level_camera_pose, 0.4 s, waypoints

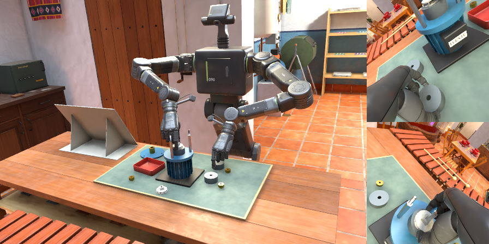R -63 514 1177, 10 99 -1, -11 0 -99, 28, tips 15 17 125, 15 76 126, 6 43 74, -10 40 66, -21 39 60. L 109 641 1233, -9 99 6, 50 0 86, 35, tips 15 -12 124, 15 -80 126, 6 -45 62, -10 -43 56, -22 -42 51. Base. Camera 1519, -2 33 94, 100 7 0
R484628544510599499489500401028t500500500i500500500m500500500r500500500l500500500 L527660558491599506550500586035t500500500i500500500m500500500r500500500l500500500 B500500500

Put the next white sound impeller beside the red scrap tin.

R484628544510600499489500401007t501515498i501486498m500500497r500500497l500500497 L527660558491599506550500586038t500503500i500497500r500501500l501500500 B500499500
